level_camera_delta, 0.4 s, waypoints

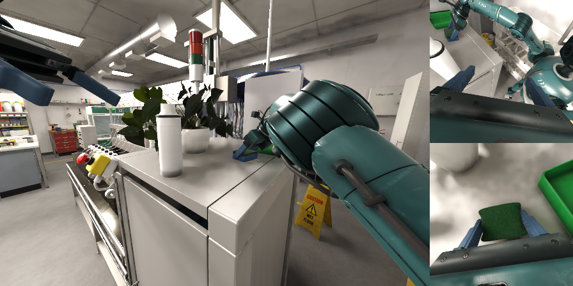R 124 157 564, -41 75 52, 77 -1 64, 79. L -183 -24 210, 83 56 8, 6 5 -100, 110. Camera 182, 0 20 98, 100 0 0

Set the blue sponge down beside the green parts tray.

R537503476499494500498 L501500500500500500500
